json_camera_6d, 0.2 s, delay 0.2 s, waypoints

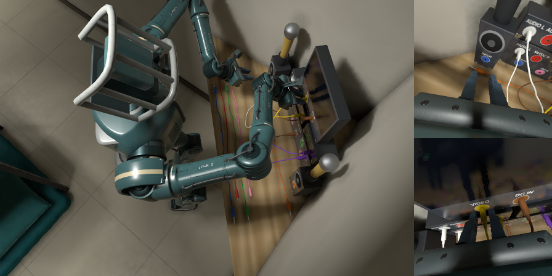R 350 -149 1056, 78 14 61, 12 92 -36, 24. L 180 -271 1211, 76 -4 65, 34 87 -35, 24. Base. Camera 1981, -5 -35 -94
{"right": {"position": [0.350, -0.149, 1.056], "rotation": [0.614, -0.355, -0.705, 0.122, 0.925, -0.360], "gripper": 0.024}, "left": {"position": [0.180, -0.271, 1.211], "rotation": [0.550, -0.489, -0.677, 0.343, 0.871, -0.351], "gripper": 0.024}, "base": [0.000, 0.000, 0.000]}

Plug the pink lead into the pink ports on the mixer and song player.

{"right": {"position": [0.309, -0.145, 1.035], "rotation": [0.609, -0.350, -0.712, 0.112, 0.926, -0.360], "gripper": 0.024}, "left": {"position": [0.170, -0.275, 1.214], "rotation": [0.517, -0.559, -0.648, 0.462, 0.820, -0.339], "gripper": 0.024}, "base": [-0.001, 0.000, 0.000]}
